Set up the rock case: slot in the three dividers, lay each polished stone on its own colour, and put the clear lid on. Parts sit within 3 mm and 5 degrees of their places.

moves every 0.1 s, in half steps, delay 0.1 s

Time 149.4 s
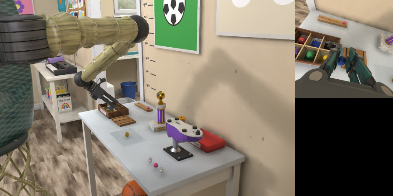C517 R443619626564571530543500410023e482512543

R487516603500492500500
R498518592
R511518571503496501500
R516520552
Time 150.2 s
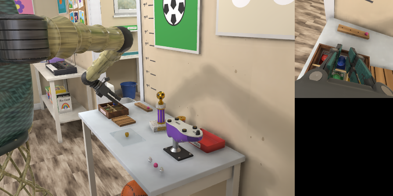C517 R443626658562571533547500412023e466523552

hold
hold
hold
hold
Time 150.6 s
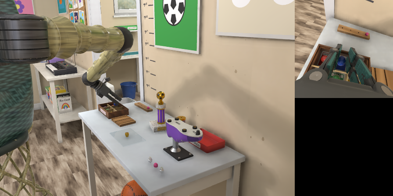C517 R444627658562571534548500412023e466524552

R498500496
R498498494
hold
hold
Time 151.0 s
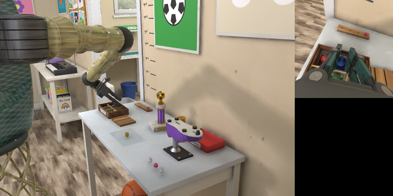C517 R444627658562571534548500412023e466523551

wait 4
R499502498
R499506498
R499510498500498500500
R499510498
R499510498
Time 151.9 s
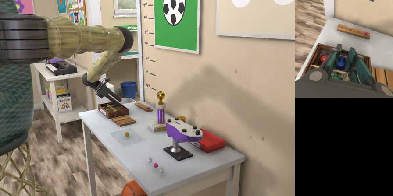C517 R444628658562571534548500412023e466524551

R499510498
R499510498
R497510497
R497510497
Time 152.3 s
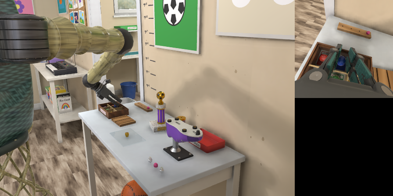C517 R444630658562571534548500412023e466525551

R497510499
R499510498
R499508498
R499508498
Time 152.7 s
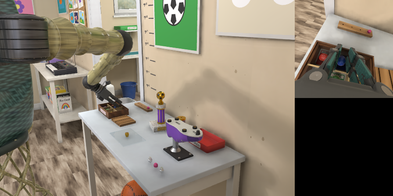C517 R444632658562571534548500412023e465527551

R497510499
R497508499
hold
hold
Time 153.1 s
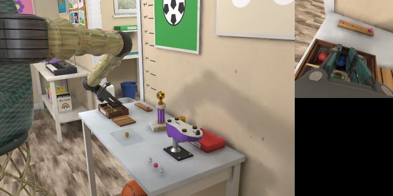C517 R444634658562571534548500412023e465528552

R498500496500500500510
hold
hold
hold
